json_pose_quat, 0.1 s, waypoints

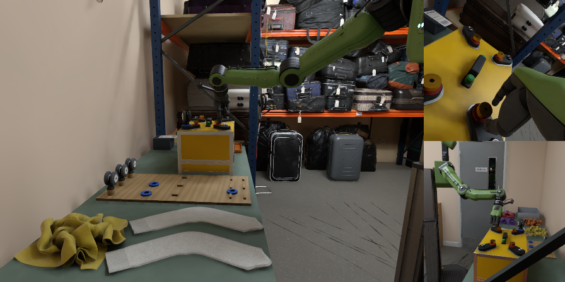R 423 -669 240, -4 2 -100, -47 -88 0, 16, tips 15 25 124, 15 68 125, 7 44 74, -10 40 66. Base. Camera 818 463 391, -29 -93 -20, -95 30 0
{"arm": {"position": [0.423, -0.669, 0.240], "rotation": [0.003, -0.970, 0.243, 0.019], "gripper": 0.016, "thumb": [0.015, 0.025, 0.124], "index": [0.015, 0.068, 0.125], "middle": [0.007, 0.044, 0.074], "ring": [-0.010, 0.040, 0.066]}, "base": [0.000, 0.000, 0.000]}

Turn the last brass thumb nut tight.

{"arm": {"position": [0.427, -0.679, 0.240], "rotation": [0.002, -0.973, 0.230, 0.006], "thumb": [0.016, 0.025, 0.124], "middle": [0.007, 0.044, 0.073]}}
